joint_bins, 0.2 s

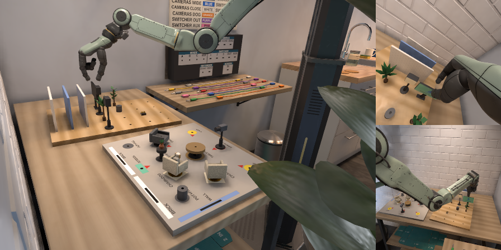R joints -15 34 74 19 -71 -28, 739 268 153, 4 5 -100, 73 68 7, 9, tips 19 36 149, 21 76 150, 8 52 90, -13 48 80. Torso joints 763. Base. Camera 60 1111 397, 27 -88 -40, -95 -32 5

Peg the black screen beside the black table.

128 127 121 129 136 125 16 128 130 128 128 128 128 128 128 128 128 128 128 128 128 128 128
